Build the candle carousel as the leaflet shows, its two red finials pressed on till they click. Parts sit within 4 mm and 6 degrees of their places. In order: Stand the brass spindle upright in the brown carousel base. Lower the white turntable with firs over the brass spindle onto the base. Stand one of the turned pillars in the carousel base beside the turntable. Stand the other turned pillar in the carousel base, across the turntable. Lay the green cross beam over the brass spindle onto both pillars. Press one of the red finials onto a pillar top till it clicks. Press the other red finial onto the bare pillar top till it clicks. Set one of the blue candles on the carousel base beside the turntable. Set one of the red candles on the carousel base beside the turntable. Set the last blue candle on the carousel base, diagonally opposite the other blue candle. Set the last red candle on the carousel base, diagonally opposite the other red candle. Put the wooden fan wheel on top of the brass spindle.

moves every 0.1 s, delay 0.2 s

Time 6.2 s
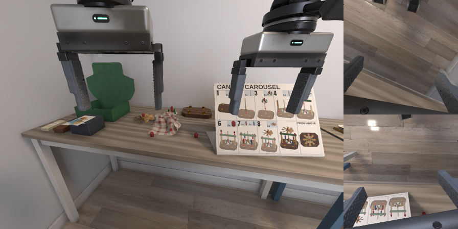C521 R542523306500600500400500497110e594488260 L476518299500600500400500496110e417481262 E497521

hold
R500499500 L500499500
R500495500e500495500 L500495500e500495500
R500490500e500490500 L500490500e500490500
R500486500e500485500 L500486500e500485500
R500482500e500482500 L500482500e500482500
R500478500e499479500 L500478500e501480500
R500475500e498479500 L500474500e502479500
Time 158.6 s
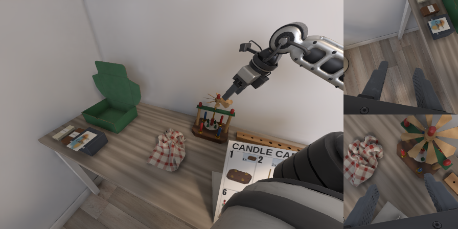C537 R555560356476590535582499557070e611537285 L389536258467583546582500558039e379524175 E464537

hold
hold
hold
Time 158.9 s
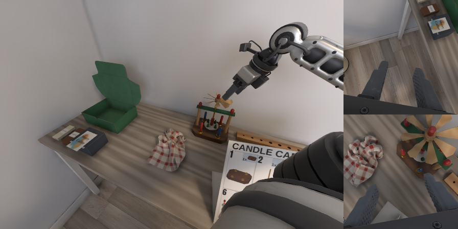C537 R555560356476590535582499557070e611537285 L389536258467583546582500558039e379524175 E464537

done
